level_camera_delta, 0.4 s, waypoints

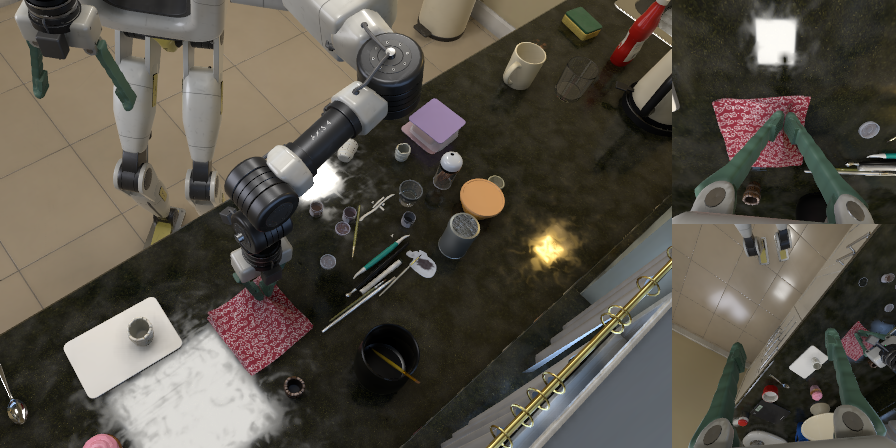R -318 733 652, 0 100 0, 100 0 -9, 124. L -24 1036 462, 0 100 0, 85 0 53, 1. Camera 1065, 10 85 51, 99 -12 0

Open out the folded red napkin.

R500500500 L495478497500500500499
